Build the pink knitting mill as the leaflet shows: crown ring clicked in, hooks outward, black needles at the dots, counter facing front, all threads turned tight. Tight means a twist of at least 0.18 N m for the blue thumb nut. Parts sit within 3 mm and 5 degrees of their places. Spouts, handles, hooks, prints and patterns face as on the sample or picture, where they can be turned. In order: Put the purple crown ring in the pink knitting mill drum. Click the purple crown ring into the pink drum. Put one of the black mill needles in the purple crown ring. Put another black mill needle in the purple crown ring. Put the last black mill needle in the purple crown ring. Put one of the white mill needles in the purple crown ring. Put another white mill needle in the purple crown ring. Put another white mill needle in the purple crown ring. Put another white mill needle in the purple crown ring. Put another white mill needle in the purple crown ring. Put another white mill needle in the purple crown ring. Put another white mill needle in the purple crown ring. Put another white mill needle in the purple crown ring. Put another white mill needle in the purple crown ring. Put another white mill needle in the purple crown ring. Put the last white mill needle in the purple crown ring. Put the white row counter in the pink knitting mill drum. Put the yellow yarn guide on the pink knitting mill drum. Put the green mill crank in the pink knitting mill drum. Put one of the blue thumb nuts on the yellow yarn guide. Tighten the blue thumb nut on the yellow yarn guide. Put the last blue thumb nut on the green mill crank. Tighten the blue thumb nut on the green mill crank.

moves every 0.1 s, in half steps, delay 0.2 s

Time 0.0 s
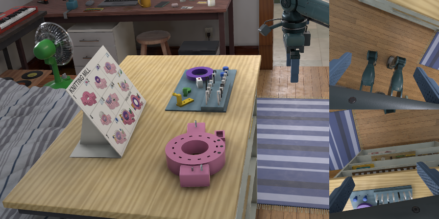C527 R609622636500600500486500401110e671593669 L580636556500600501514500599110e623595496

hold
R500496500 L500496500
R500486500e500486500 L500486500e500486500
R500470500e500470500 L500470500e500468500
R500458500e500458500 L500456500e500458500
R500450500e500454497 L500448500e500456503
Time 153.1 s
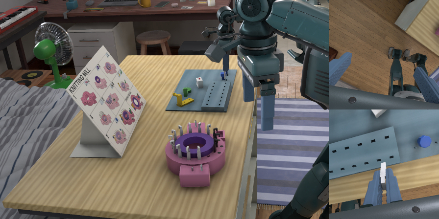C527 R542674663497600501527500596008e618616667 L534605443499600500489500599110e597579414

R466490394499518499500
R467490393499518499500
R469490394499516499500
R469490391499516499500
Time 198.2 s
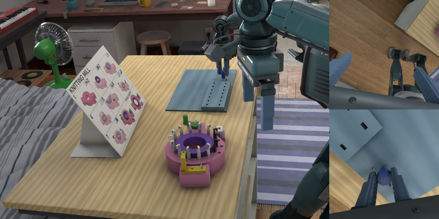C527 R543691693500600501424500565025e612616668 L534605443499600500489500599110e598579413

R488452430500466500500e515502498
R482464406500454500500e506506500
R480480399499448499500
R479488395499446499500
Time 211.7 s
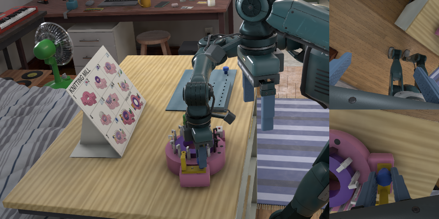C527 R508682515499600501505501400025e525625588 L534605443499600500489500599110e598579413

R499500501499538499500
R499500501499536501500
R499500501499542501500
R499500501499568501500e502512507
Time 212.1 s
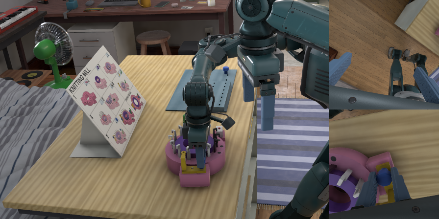C527 R508682515500600501479501402025e525626588 L534605443499600500489500599110e598579413

R499500501499590501500
R499500501499578501500
R500500503499552501500
R499500504499540501500
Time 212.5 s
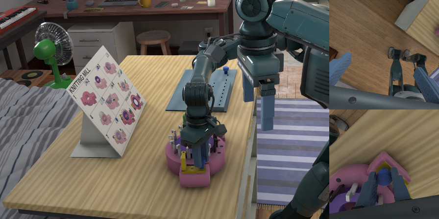C527 R508682515500600501433500426025e525627588 L534605443499600500489500599110e598579413

R499500504499536501500
R500500503499536501500
R500500503499542501500
R500500503499568501500
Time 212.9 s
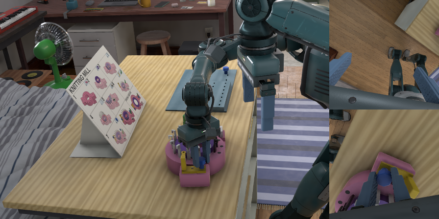C527 R508682515500600501414500450025e526628588 L534605443499600500489500599110e598579413

R499500504500596503500
R500500503500608503500
R500500503500604503500
R502500504501582501500
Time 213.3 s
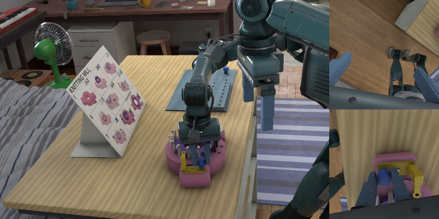C527 R508682514500600500401500514025e526629588 L534605443499600500489500599110e598579413

R502500504501552501500
R502500504501540501500
R502500504501538501500
R502500504501536501500
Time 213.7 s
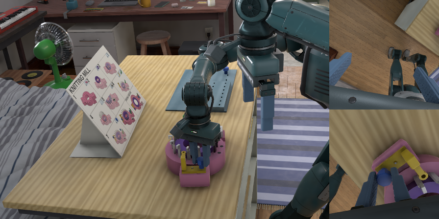C527 R507682515500600500419500558025e526630588 L534605443499600500489500599110e598579413

R502500504501540501500
R502500504501568501500
R502500504501596501500
R503500503501610501500
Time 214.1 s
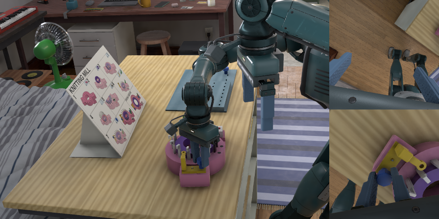C527 R507682515500600500438500579025e526631588 L534605443499600500489500599110e598579413

R503500503501606501500
R503500503500578500500
R503500503500552500500e501510499
R503500503501540499500
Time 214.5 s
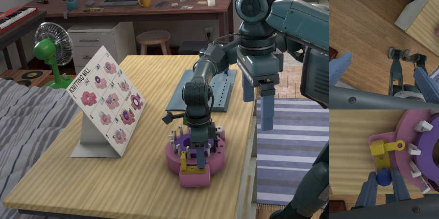C527 R507682515499600500510500599025e526632588 L534605443499600500489500599110e598579413

R501500501501536499500
R501500501500536500500
R501500501500540500500
R501500501501566499500
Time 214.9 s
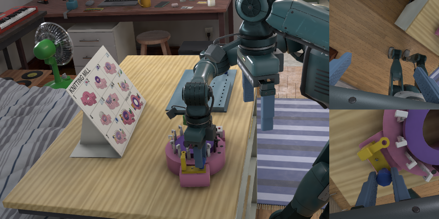C527 R507682515499600500543501590025e527634588 L534605443499600500489500599110e598579413

R501500501500594500500
R501500501500608500500
R501500501500604500500
R501500501500564500500
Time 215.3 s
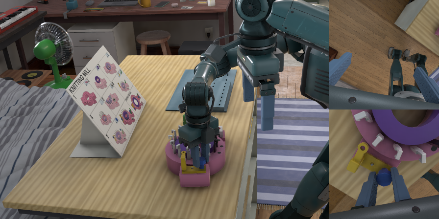C527 R508682515499600500588501547025e527636587 L534605443499600500489500599110e598579413

R500500500500522500500
R500500500500504500500
hold
R500500500500492500510
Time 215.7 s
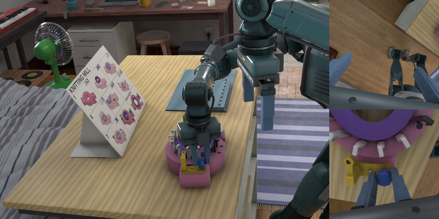C527 R508682515499600500598501520025e527637587 L534605443499600500489500599110e598579413

R500500500500454500500
R500500500500412500500
R500500500500392500500
R500500500500390500500
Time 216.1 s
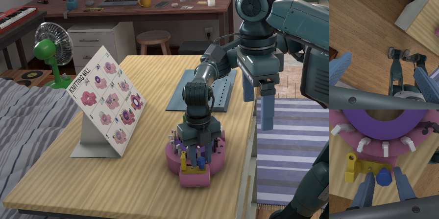C527 R508682515499600500591501542035e527637587 L534605443499600500489500599110e598579413

R500500500500388500500
R500500500500388500500
R500500500500388500500
R500500500501388501500
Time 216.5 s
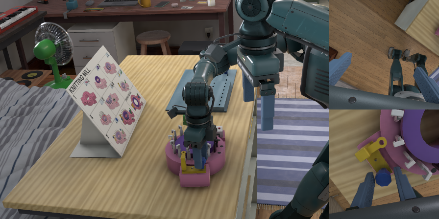C527 R508682515499600500530500595035e526634588 L534605443499600500489500599110e598579413

R500500500501386501500
R501500499501388499500
R500500500501390499500
R500500500500388500500
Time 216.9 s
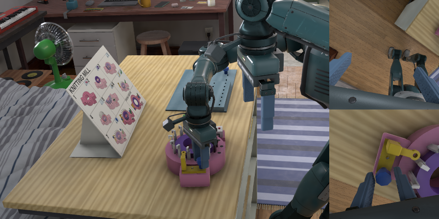C527 R508682515499600501441499580035e526630588 L534605443499600500489500599110e598579413

R500500500500388500500
R500500500500388500500
R500498500500390500500
R500500500500390500500
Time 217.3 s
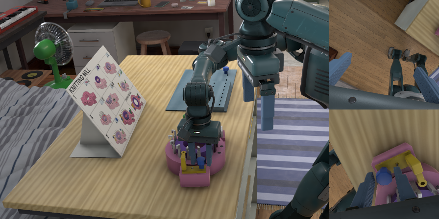C527 R508682515499600500400499509035e526628588 L534605443499600500489500599110e598579413

R500500500501390499500
R500500500501388499500
R500500500500386500500
R500500500500388500500
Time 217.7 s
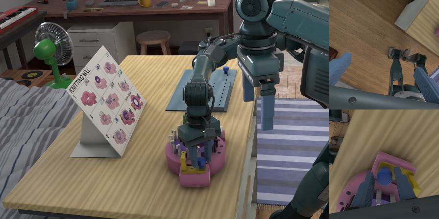C527 R508682515500600501419500441035e525627588 L534605443499600500489500599110e598579413

R500500500500390500500
R500500500500390500500
R500500500500388500500
R500500500501388499500
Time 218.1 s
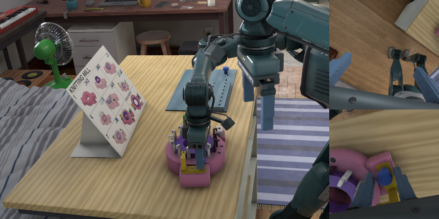C527 R508682515499600500500500400035e525626588 L534605443499600500489500599110e598579413

R500500500501388499500
R500500500500398500500
R500500500500434500500
R500500500500474500500
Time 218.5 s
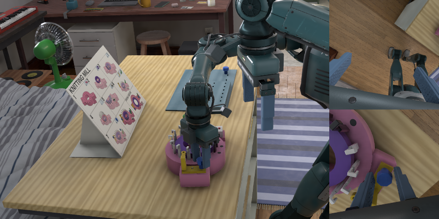C527 R508682515500600500566500425035e525625588 L534605443499600500489500599110e598579413

hold
hold
R500500500500502500486
hold
hold
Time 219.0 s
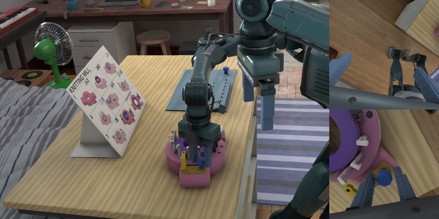C527 R508682515500600500580500440035e525624588 L534605443499600500489500599110e598579413

hold
R500500500500500500493
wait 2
R500500500500546500500
R500500500500592500500
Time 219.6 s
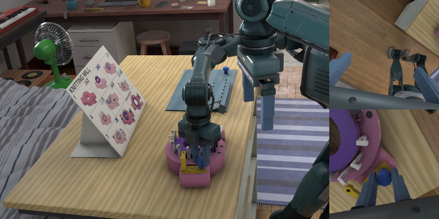C527 R508682515500600500579500439024e525624588 L534605443499600500489500599110e598579413

R500500500500610500500
R499500501500612500500e502512504
R499500501500612500500
R499500501500612500500
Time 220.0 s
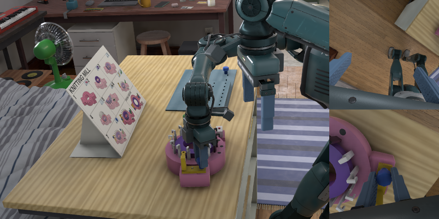C527 R508682515500600500516500401024e525626588 L534605443499600500489500599110e598579413

R499500501500614500500
R499500501500612500500
R500500503500612500500
R500500503500608500500
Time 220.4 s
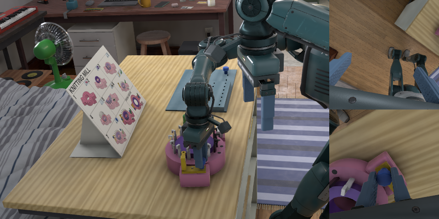C527 R508682515500600500447500415024e525627588 L534605443499600500489500599110e598579413

R500500503500582500500
R500500503501554501500
R500500503501540501500
R500500503500538500500
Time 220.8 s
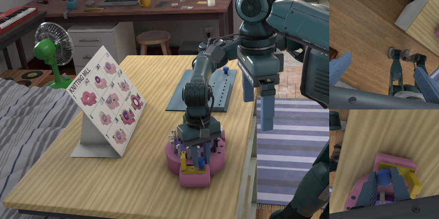C527 R508682515500600500405500468024e526628588 L534605443499600500489500599110e598579413

R500500503500536500500
R500500503501542501500
R500500503501568501500
R500500503500596500500
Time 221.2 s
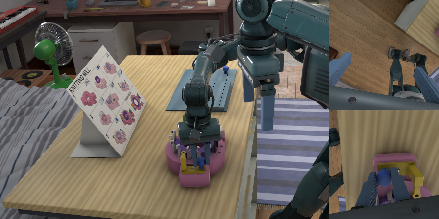C527 R508682515500600500400500501024e526629588 L534605443499600500489500599110e598579413

R500500503500608500500
R502500504501612501500e503518500
R502500504500614500500
R502500504500614500500
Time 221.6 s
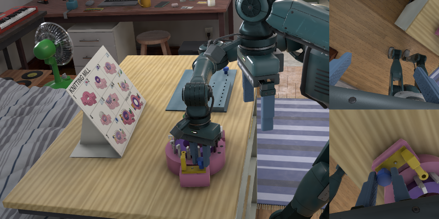C527 R508682515500600500428500569024e526631588 L534605443499600500489500599110e598579413

R503500503500612500500
R501500501500606500500
R501500501500580500500
R501500501500552500500
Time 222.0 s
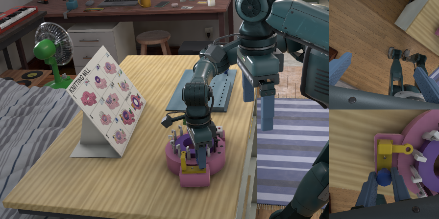C527 R507682515499600500493500600024e526633588 L534605443499600500489500599110e598579413

R501500501500540500500
R501500501500536500500
R501500501500536500500
R501500501500542500500
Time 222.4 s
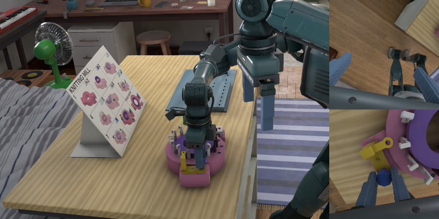C527 R507682515499600500533500594024e527634587 L534605443499600500489500599110e598579413

R501500501500568500500
R501500501500596500500
R501500501500608500500
R501500501500604500500
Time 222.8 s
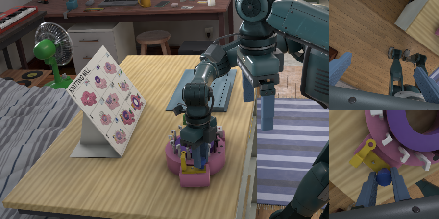C527 R508682515499600500570500572024e527635587 L534605443499600500489500599110e598579413

R501500501500566500500
R500500500500524500500
hold
hold
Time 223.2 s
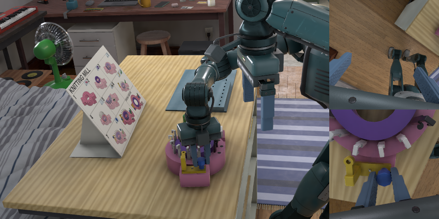C527 R508682515500600500598500520024e527638587 L534605443499600500489500599110e598579413

R500500500500452500510
R500500500500406500500
R500500500500390500500
R501500501500390500500
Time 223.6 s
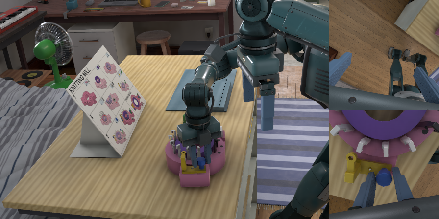C527 R508682515500600500590500543034e527637587 L534605443499600500489500599110e598579413

R500500500500388500500
R500500500500390500500
R500500500500390500500
R500500500500388500500
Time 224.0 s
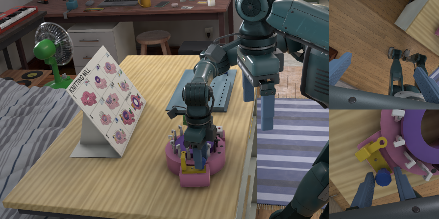C527 R508682515499600501530500596034e527634588 L534605443499600500489500599110e598579413

R500500500500388500500
R500500500500388500500
R500500500500388500500
R500500500500388500500
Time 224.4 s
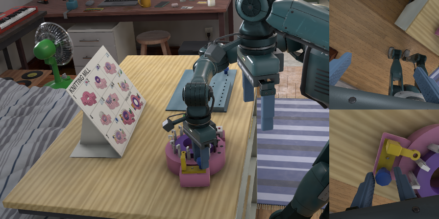C527 R508682515499600500450500586034e526632588 L534605443499600500489500599110e598579413

R500500500500388500500
R500500500500386500500
R500500500500388500500
R500500500500388500500
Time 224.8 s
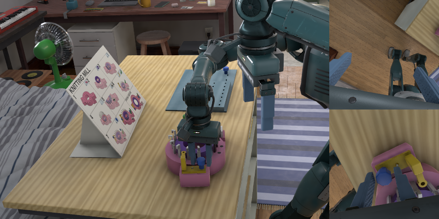C527 R508682515499600500400499510034e526629588 L534605443499600500489500599110e598579413

R500500500500388500500
R500500500500388500500
R500500500501386501500
R500500500501388501500
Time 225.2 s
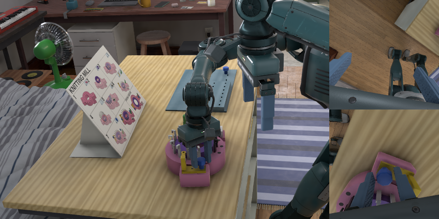C527 R508682515499600500426500433034e525627588 L534605443499600500489500599110e598579413

R500500500501388499500
R500500500501388499500
R500500500500388500500
R500500500500390500500
